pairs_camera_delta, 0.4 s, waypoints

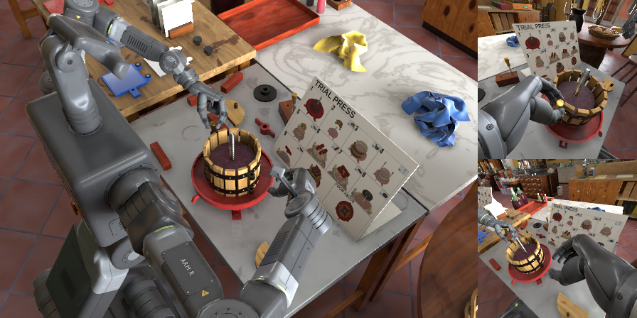R 92 64 1086, -51 14 85, 64 -60 48, 20, tips 15 29 125, 21 64 126, 4 64 125, -12 65 121, -27 67 109. L -79 -104 1374, 6 99 14, -99 7 -7, 11, tips 15 -33 124, 24 -60 125, 6 -59 125, -10 -43 56, -22 -42 51. Base. Camera 1185, 0 -63 -78

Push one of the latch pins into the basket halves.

R: position x=+0 y=+0 z=+0 rotation rx=-0.1 ry=+0.0 rz=+0.0 grip=+1 thumb thumb_x=+0 thumb_y=+0 thumb_z=+0 little little_x=+0 little_y=-1 little_z=+0 | L: position x=+0 y=+0 z=+0 rotation rx=+0.0 ry=-0.3 rz=+0.2 grip=+5 thumb thumb_x=+0 thumb_y=+3 thumb_z=+0 index index_x=+0 index_y=-2 index_z=+0 middle middle_x=+0 middle_y=-3 middle_z=+0 ring ring_x=+0 ring_y=+0 ring_z=+0 little little_x=+0 little_y=+0 little_z=+0 | base forward=+0 left=+0 turn_left=+0.0
